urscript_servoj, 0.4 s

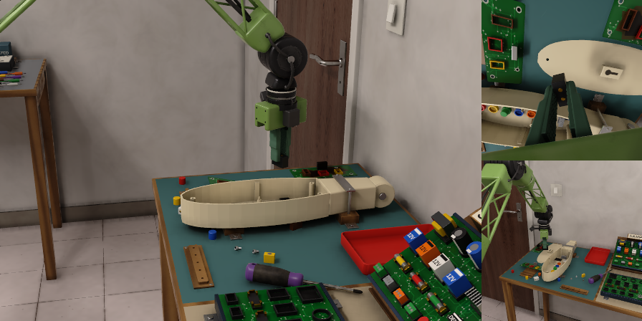R joints -5 45 91 1 44 69, 932 83 886, 0 1 -100, 90 44 1, 15. Torso joints 594. Base. Camera 583 -1248 1414, 18 92 -36, 98 -19 0
servoj([-0.0923, 0.7883, 1.5882, 0.0116, 0.7602, 1.1982])
rq_move(217)
set_torso([0.594])
set_base([0.000, 0.000, 0.0000])

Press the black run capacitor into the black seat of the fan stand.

servoj([0.0065, 0.7657, 1.6065, 0.0058, 0.7701, 1.5111])
rq_move(255)
set_base([0.000, 0.000, 0.0001])
